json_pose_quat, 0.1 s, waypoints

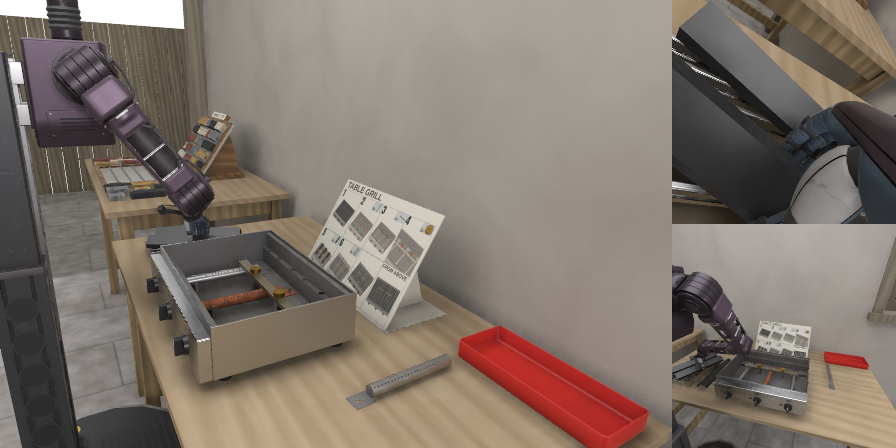R 331 160 24, 0 0 -100, 44 90 0, 53, tips 13 5 105, 17 71 105, 3 71 105, -10 71 102, -23 66 92. Base. Camera 3 -1243 537, 49 81 -31, 86 -51 3
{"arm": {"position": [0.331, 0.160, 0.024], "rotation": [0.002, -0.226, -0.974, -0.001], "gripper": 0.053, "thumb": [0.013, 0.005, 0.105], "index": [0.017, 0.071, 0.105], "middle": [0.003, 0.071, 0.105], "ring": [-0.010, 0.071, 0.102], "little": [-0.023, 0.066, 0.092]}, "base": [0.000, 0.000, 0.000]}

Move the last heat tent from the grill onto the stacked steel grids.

{"arm": {"gripper": 0.040, "index": [0.017, 0.072, 0.105], "middle": [0.003, 0.072, 0.105], "ring": [-0.010, 0.072, 0.102], "little": [-0.023, 0.067, 0.092]}, "base": [0.000, 0.000, 0.001]}
